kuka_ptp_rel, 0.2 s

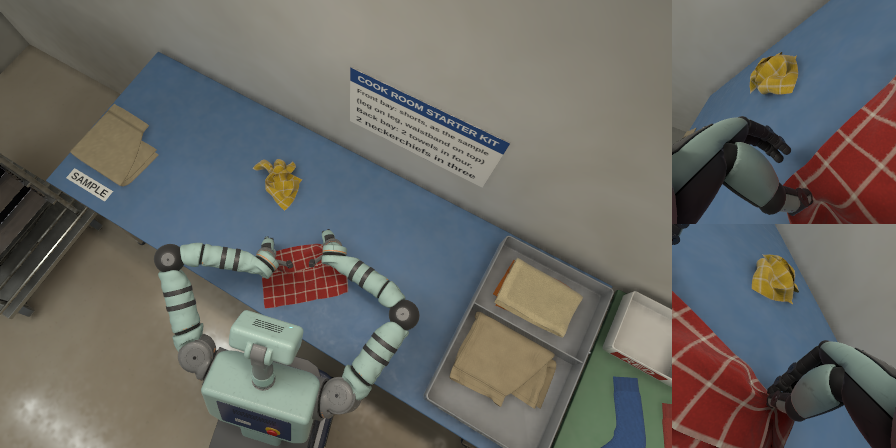R joints 116 55 -84 99 92 -69 73, 628 -45 42, 0 0 -100, 91 41 0, 0, tips 13 33 104, 18 40 105, 3 40 105. L joints 128 63 -95 121 106 -105 146, 546 139 46, -2 -1 -100, -89 -45 2, 43, tips 13 -11 104, 18 -67 105, 4 -67 105. Torso joints 89. Base. Camera 136 -251 1707, 32 11 -94, 27 -96 -2

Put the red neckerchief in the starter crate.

R: GRIP(0.5)
L: PTP_REL {A1 -0.62, A2 -0.60, A3 -0.31, A4 -0.11, A5 -1.21, A6 0.13, A7 0.59}
L: GRIP(25.3)
L: SET_thumb({thumb_x 1.0, thumb_y -13.5, thumb_z -2.0})
L: SET_index({index_x -1.0, index_y 8.4, index_z -1.0})
L: SET_middle({middle_x 0.0, middle_y 2.5, middle_z -1.0})
